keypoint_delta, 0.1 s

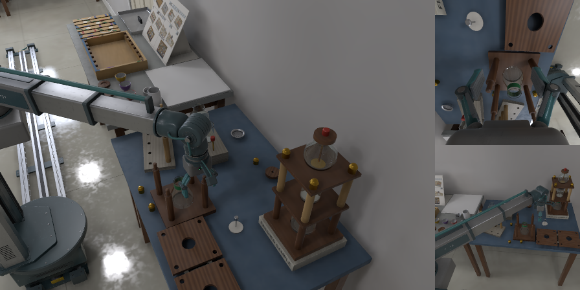R -61 834 736, 1 100 -1, -87 0 -49, 80. Camera 1011, 0 67 75, 100 1 0

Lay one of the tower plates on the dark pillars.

R506548452503500492496500506
